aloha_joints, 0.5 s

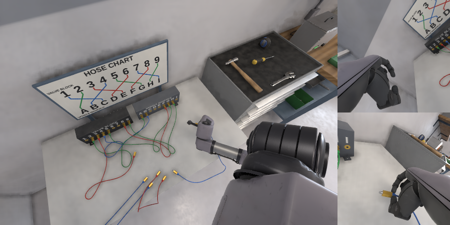R joints -36 17 109 -24 -76 112, 209 -460 65, 13 0 -99, -5 -100 0, 0, tips 15 34 108, 22 54 109, 5 44 64, -12 42 57, -28 39 52. L joints -25 15 140 0 -50 0, 407 309 295, 48 15 -86, -87 21 -45, 12, tips 16 -28 108, 23 -66 109, 5 -43 74, -11 -40 66, -27 -38 59. Torso joints 601. Base. Head -58 62. Camera 194 -56 896, 25 -40 -88, -85 -52 0
[-0.437, 0.267, 2.444, 0.002, -0.870, 0.002, 0.12, 0.016, -0.028, 0.108, 0.023, -0.066, 0.109, 0.005, -0.043, 0.074, -0.011, -0.040, 0.066, -0.027, -0.038, 0.059, -0.624, 0.305, 1.899, -0.419, -1.319, 1.963, 0.00, 0.015, 0.034, 0.108, 0.022, 0.054, 0.109, 0.005, 0.044, 0.064, -0.012, 0.042, 0.057, -0.028, 0.039, 0.052, 0.601, 0.000, 0.000, 0.000, -1.018, 1.083]

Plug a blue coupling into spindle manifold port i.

[-0.438, 0.270, 2.443, 0.003, -0.868, 0.005, 0.12, 0.016, -0.028, 0.108, 0.023, -0.066, 0.109, 0.005, -0.043, 0.074, -0.011, -0.040, 0.066, -0.027, -0.038, 0.059, -0.625, 0.303, 1.899, -0.422, -1.319, 1.963, 0.00, 0.016, 0.039, 0.106, 0.021, 0.051, 0.107, 0.005, 0.044, 0.064, -0.011, 0.041, 0.058, -0.027, 0.039, 0.052, 0.601, 0.000, 0.002, -0.001, -1.017, 1.083]
